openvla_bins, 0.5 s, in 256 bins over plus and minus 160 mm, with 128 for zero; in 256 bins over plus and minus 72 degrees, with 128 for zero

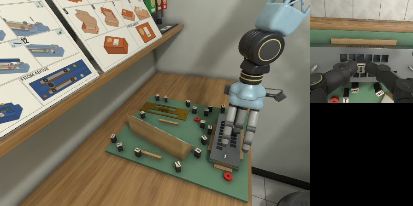R 294 82 594, 4 85 53, -43 49 -76, 9, tips 0 -18 175, 30 95 176, 0 15 177, -30 95 176. Camera 511, -8 -82 -56

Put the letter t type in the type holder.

129 136 133 128 128 128 0 128 128 128 128 128 128 128 128 128 128 128 128
